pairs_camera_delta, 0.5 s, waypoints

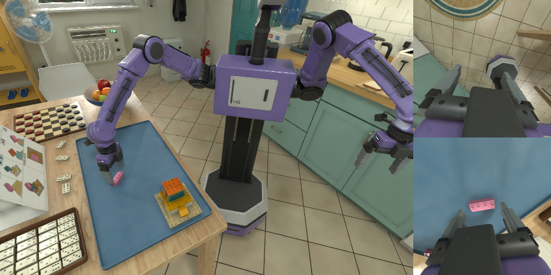R -373 140 875, -3 78 62, -16 61 -78, 82. L 541 94 683, -3 79 62, -98 -14 12, 94. Base. Camera 720, 3 -78 -62

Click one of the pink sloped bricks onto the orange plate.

R: position x=-4 y=+24 z=+20 rotation rx=+0.0 ry=-0.8 rz=-0.2 | L: position x=+1 y=+1 z=+0 | base forward=+0 left=+0 turn_left=+0.0
